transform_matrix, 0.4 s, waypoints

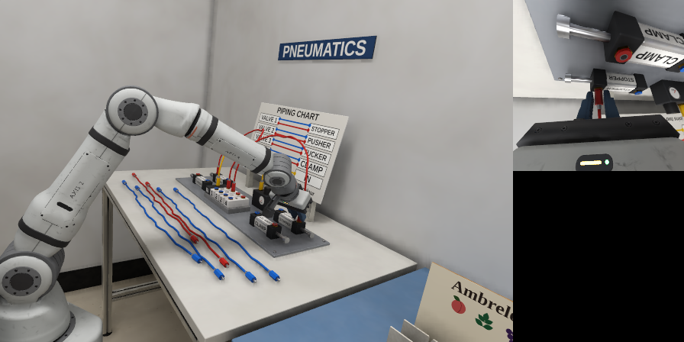R 587 -434 887, 66 -17 -73, 23 97 -1, 19. Base. Camera -343 -658 1240, 90 37 -24, 40 -91 11
matrix: -0.710 0.234 0.665 0.587 0.165 0.972 -0.166 -0.434 -0.685 -0.008 -0.729 0.887; gripper: 0.019
base: 0.000 0.000 0.000

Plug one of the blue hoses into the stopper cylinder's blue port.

matrix: -0.714 0.229 0.661 0.575 0.162 0.973 -0.162 -0.432 -0.681 -0.009 -0.732 0.896; gripper: 0.028
